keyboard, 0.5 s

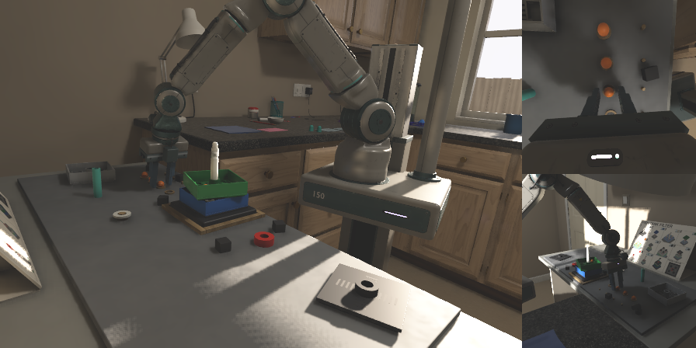R -250 264 841, -15 97 17, 74 0 67, 33. Camera 295, 2 26 97, 100 -7 0

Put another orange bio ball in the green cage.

> d1 r6 x19
